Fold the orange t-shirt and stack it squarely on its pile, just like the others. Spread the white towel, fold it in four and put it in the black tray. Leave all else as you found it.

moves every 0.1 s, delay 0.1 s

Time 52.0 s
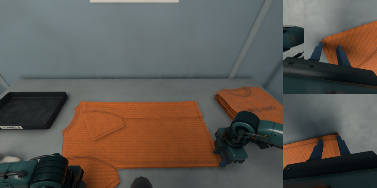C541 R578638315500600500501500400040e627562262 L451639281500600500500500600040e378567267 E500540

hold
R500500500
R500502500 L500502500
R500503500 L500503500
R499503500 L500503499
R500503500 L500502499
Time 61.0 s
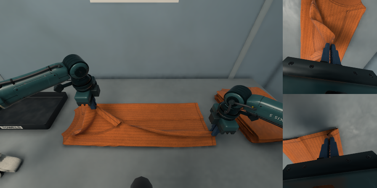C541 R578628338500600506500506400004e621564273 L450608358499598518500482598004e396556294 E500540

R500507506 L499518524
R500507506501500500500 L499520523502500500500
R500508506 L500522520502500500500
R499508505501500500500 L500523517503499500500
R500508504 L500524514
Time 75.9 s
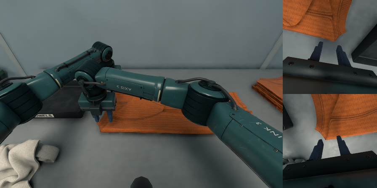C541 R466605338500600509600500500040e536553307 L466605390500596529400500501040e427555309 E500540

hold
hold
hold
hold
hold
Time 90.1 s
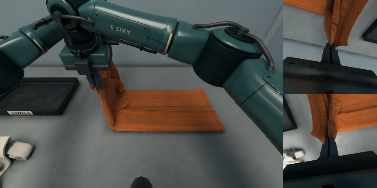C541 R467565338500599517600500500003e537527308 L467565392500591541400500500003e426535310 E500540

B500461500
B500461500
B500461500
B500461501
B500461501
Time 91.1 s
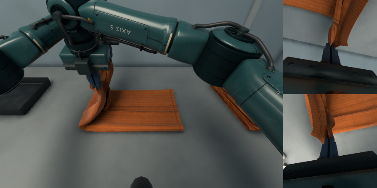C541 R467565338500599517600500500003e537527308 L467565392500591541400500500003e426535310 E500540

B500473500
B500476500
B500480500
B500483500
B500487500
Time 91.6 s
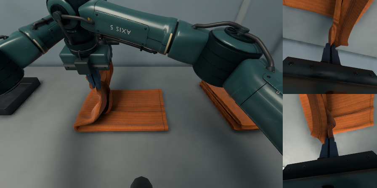C541 R467565338499599517600501500003e537527308 L467565392500591541400500500003e426535310 E500540

B500490500
B500494500
hold
hold
hold
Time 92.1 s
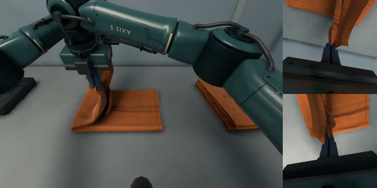C541 R467565338499599517600501500003e537527308 L467565392500591541400500500003e426535310 E500540

hold
hold
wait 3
R504503500 L503503500
R507507500 L507507500
R512511500501500500500 L512511500501500500500
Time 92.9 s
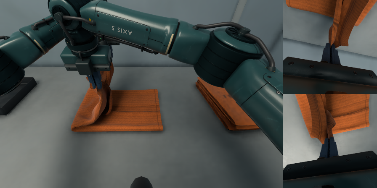C540 R468566338500598517600500500003e538528308 L468566392500591541400500500003e426536310 E500540

R515513500 L515513500502500500500
R517514500501500500500 L517515500
R518515500501500500500 L518516501501500500500
R519516500502500500500 L519517501502500500500
R519517500 L519517500
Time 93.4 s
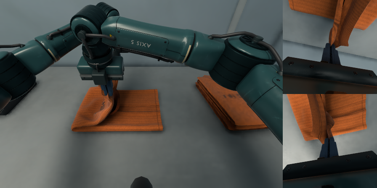C541 R476573338499598520600501500003e547532311 L477573392500590543400500500003e430539311 E500540

R519517499501500499500 L519516500502500500500
R519516500 L519516500
R519516500502500500500 L518516500501500500500
R518516499 L518516501502500500500
R516514500501500500500 L516515501
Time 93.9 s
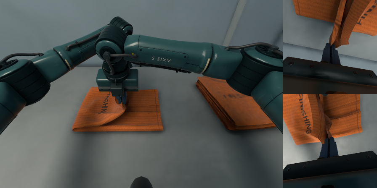C541 R486582338500597523600500500003e558536312 L486582392500589545400500500003e436544312 E500540

R514512500 L514513500
R511509500501500500500 L511509500501500500500
R507506500 L507507500
R503503500 L503503500
hold
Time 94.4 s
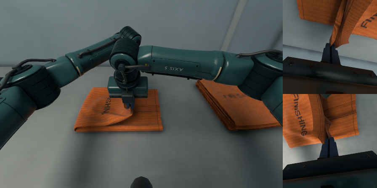C541 R492587338499597524600500500003e565539311 L492587392500588547400500500003e441547312 E500540

hold
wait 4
R503503499 L503502500
R506506499 L506505500
R510509500501500500500 L510509500
R512510500 L511511500
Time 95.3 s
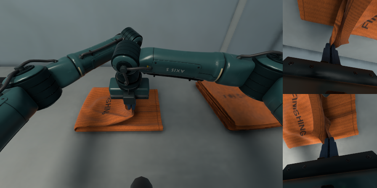C540 R493588338500597524600500500003e567540311 L494588392500588547400500500003e442547312 E500540

R513512499 L513512500501500500500
R514513498500500499500 L514512500
R515514499 L515513500
R515514499 L515513500
R515514499501500500500 L514513500501500500500
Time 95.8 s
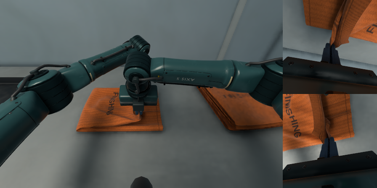C541 R500595338500597525600500500003e573543310 L500594392500588548400500500003e449550311 E500540

R514513499 L514513500
R514513499 L514513499
R514514499 L515513499
R515514499 L514513500501500500500
R515513498 L514513500
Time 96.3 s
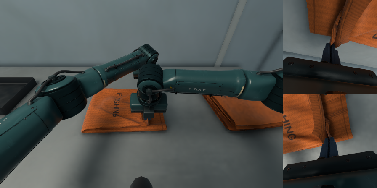C541 R507602337500597526600500500003e581547308 L508601392500588548400500500003e457553310 E500540

R513512498 L513512500501501500500
R510510499 L511510500501501500500
R508508499 L508507500501500500500
R506506499 L506505500
L503503500501500500500
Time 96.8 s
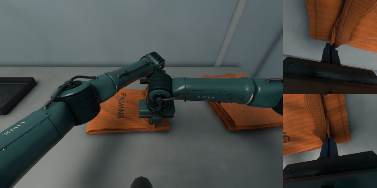C541 R514608337500597526600500500003e586549306 L514607392500587549400500501003e465555308 E500540

R501501500
hold
hold
hold
R500501500500501500527 L500500500500500500527
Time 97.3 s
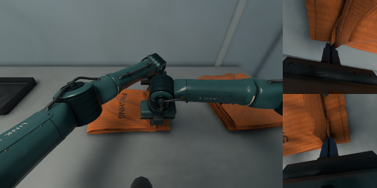C540 R514608337500597526600500500003e587550306 L515608392500586550400500500003e465555307 E500540

hold
hold
hold
hold
hold
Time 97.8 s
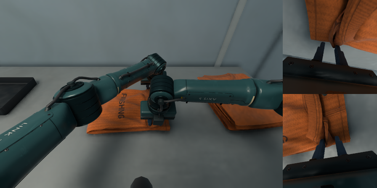C541 R514609337500597526600500499030e587550306 L515608392500586550400500500030e465555307 E500540

hold
R503500501 L503500501
R506500501 L506500501
R509500500 L509500500500499499500
R511500500 L511500500500499498500
R514499501 L513498501501500496500
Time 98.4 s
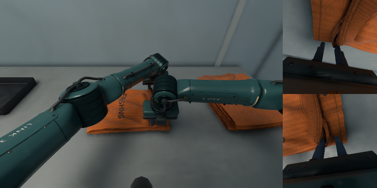C541 R517609337500597526600500499030e589550305 L517608392500587550400501500030e469554306 E500540

R516497501 L515496500502500494500
R515495500 L514495500502500493500
R513494500 L512494500502500493500
R508494500 L508493500501500494500
R503493500 L503492500501500496500e490497505
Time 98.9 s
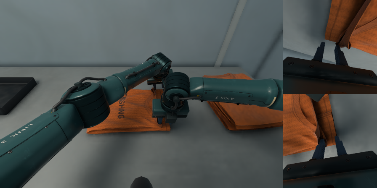C541 R524607337500597526600500499030e596548302 L524605392510585552401512500030e470554306 E500540

R501492500 L501491500e492495503
R501490500 L500490499e494495503
R500488500 L500489497
R500487500 L500488497
R500485500 L500487497
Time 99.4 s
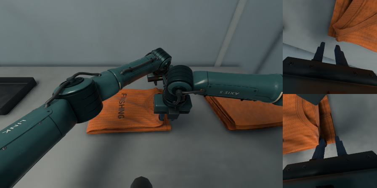C541 R525601337500597526600500499030e597546301 L525600391512584553401514500030e466552308 E500540

R500484500 L500486496
R500486500 L500487496
R500487500 L500489497
R500489500 L500491498
R500492500 L500493498
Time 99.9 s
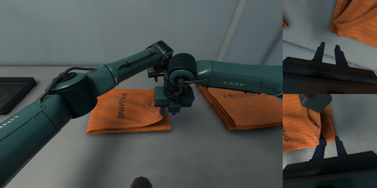C541 R525594337500597526600500499030e597542301 L525594389512584553401514500030e463550309 E500540

hold
L500499500
hold
hold
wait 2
R500503500500500503500
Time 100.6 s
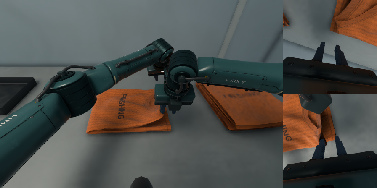C541 R525592337500597526600500499030e597541301 L525592389512584553401514500030e463549309 E500540

R500507500500500506500
R500512499499499510500
R500514499498499513500
R500514499498499516500
R499513499498499517500
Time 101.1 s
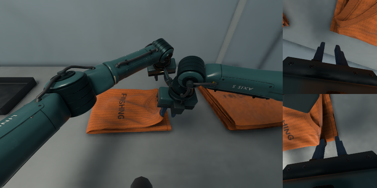C541 R525597336487596524599513500030e602546297 L525592389512584553401514500030e463549309 E500540

R499511499498499517500
R500509499498499517500
R500508499498500517500
R500506499498500517500
R500504499498499517500
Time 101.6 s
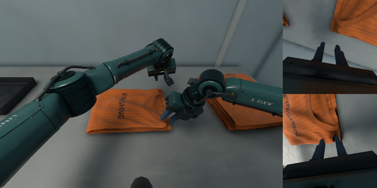C541 R525602336458588521590543501030e613554287 L525592389512584553401514500030e463549309 E500540

R501503499498499517500
R501502500499500514500
R502500500499500511500
R504497499499499508500
R508494499
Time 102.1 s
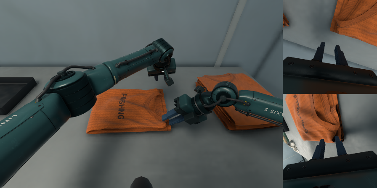C541 R525604336436574518576565500030e619559279 L525592389512584553401514500030e463549309 E500540

R512492500500500502500
R515490500500500502500
R515489499500500502500
R514489499
R510491499500500501500
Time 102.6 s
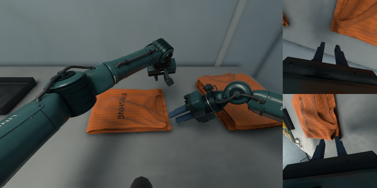C541 R531599335431571518572570500030e623557273 L525592389512584553401514500030e463549309 E500540

R507494500
R504497500
hold
hold
hold
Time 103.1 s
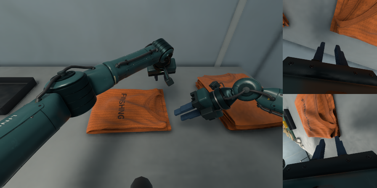C541 R535596335431570518571570500030e624556271 L525592389512584553401514500030e463549309 E500540

B500502500
B500508500
B500516500
B501524500
B501529500
B501531500
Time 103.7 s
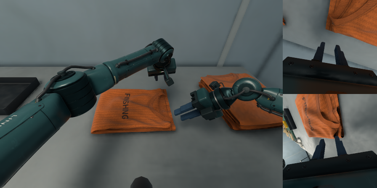C540 R535596335431570518571570500030e624556271 L525592389512584553401514500030e463549309 E500540

B500530500
B500527500
B501521500
B501513500
hold
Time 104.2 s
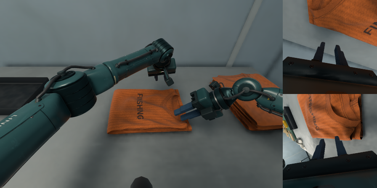C540 R535596335431570518571570500030e625556271 L525592389512584553401514500030e463549309 E500540

hold
R500498499498503500515 L499499499500503502515 B500500500
R498497499496506499500 L495498499500507503500
R495495498494509499500 L491496499501510504500
R494494497492512499500 L491496499501513506500
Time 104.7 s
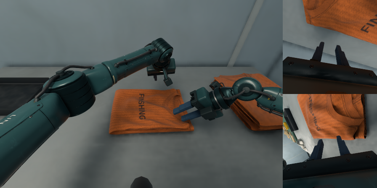C541 R534596335432571519571570495044e624555271 L524592389512584552401512505039e461549309 E500540

R494494497491514498500 L491496498500515507500
R494494497490515498500 L489496498500516507500
R493494497490515498500 L488496498501517507500
R492494497490515498500 L488497498501517508500
R492494497490515498500 L488497498501516508500
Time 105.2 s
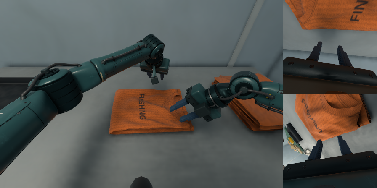C541 R531593334439576523569565467045e623553274 L519590388516585550405500531045e453549311 E500540

R492495498490515498500 L489497498500516508500
R492496498490515498500 L490497498500517508500
R492496498490516498500 L489498499501517507500
R491496498490516499500 L489498499501517507500
R490496498490515499500 L489498498501516508500e490493501
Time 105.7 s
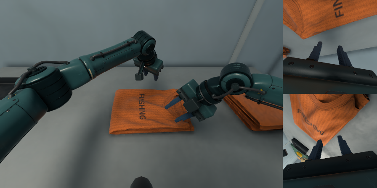C541 R527590332449582524557554438045e619551280 L513588387518587546420486558045e447548312 E500540

R491496498490515498500 L489498498501516508500
R491496498490515498500 L489499499500517507500
R490498499490515498500 L489500499500517507500
R490498499490515498500e487492515 L489499499501516508500
R490498499490516498500e485494515 L489499498501516508500
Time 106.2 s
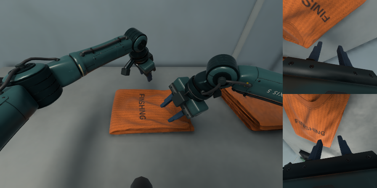C541 R522588331457588521538539416045e613550288 L507588386519589541444476579045e442546312 E500540

R490498499490516498500e485496514 L489499499501517508500
R490499499490515498500e486495513 L490499499500517508500
R490499499490515498500e485495513 L489500499500516508500
R489499500490515499500 L489500499501516507500
R489500500490515498500 L490500500501517507500
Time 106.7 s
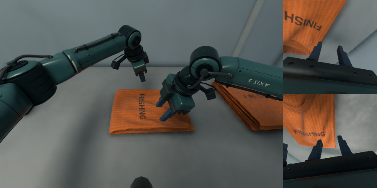C541 R516587331466593516513521403045e605546296 L501587386517592536475468591045e439544312 E500540

R489500500493516498500 L490500500501517507500
R489500500496517498500 L490500499501517506500
R488500500497517497500 L490501499502517505500
R488501500498518497500 L490501500502517504500
R488502501499518497500 L490502500502517504500
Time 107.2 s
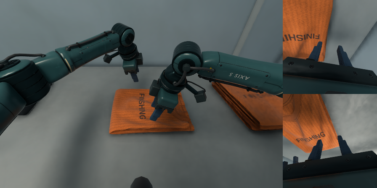C540 R510587331473595513483509402045e596545302 L496587386517593533508465593045e435544312 E500540

R488502500499518497500 L490502500502517504500
R487502500498518496500 L490503499502517504500
R486503501498518496500 L490503499502517504500e491497499
R486503502499518496500 L490504500502518505500e492497498
R486503501499518497500 L490503500502518505500
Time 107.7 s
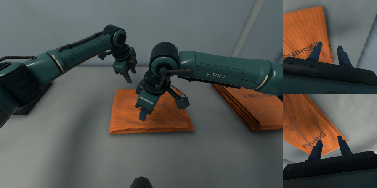C541 R504588331485597518453509412045e585543307 L490588385521593530539464585045e431544311 E500540

R486504501499518497500 L489505500502517504500
R485505502499518497500 L490505500502517504500
R485505502499517497500 L491505499502517504500
R485505501498517496500 L490505500502517505500
R485505501498518496500 L490506500502517505500
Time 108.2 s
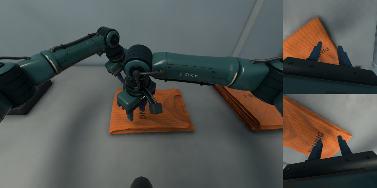C541 R496590332497598519427511432045e572542311 L485590385522594527567465566045e427545310 E500540

R484506502499518497500 L490506500502517504500
R484507503499518497500 L490506500502517504500
R484507502499518497500 L490507499502517504500
R484507502499518497500 L491508499502517505500
R483508503499518497500 L491507500502518505500
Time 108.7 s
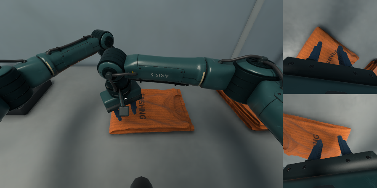C541 R488593333509598515410514459045e557542312 L480594385522595523586470540045e425547310 E500540

R483509503498518496500 L491507500502518504500
R484508503498517496500 L491508500502517504500
R485507503499515497500 L491507500502515504500
R487506502500513498500 L493506500502512504500
R490505502500510499500 L495505500501509503500e500498500
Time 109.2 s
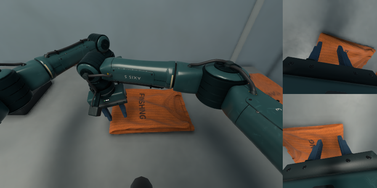C541 R479597335519598508402519489045e541544310 L475597385521596520597476510045e425548309 E500540

R493504501500507499500 L496504500501507502500
R496502501
R499501500500501500500 L499501500500501500500
hold
R500500500
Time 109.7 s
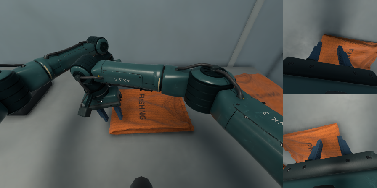C541 R476600335521598505402521500045e536545308 L473600385520596519598479500045e424548309 E500540

hold
R499503500 L500503499
R499508499 L500508499
R498514498499500500500 L499514499499500500500
R498517498 L499518498
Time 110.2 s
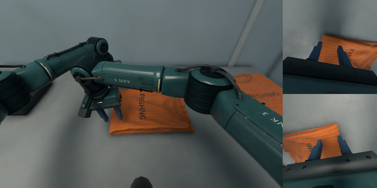C540 R476601335521598505402521500045e535546308 L473601385520596519598479500045e424549309 E500540

R498519498499500500500 L500519498
R498518498499500500500 L499519498499500500500
R498514498 L499514499
R499509499 L500509499
L500504499
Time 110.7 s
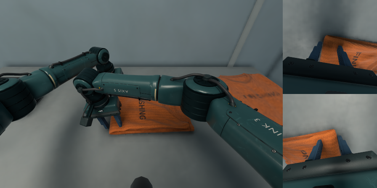C541 R475610334521598503402521500045e534551307 L473610384521596517598479500045e425554309 E500540

R500501500
hold
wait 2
R500501500 L500502500
R500503500 L500503500
R500504500 L500504500
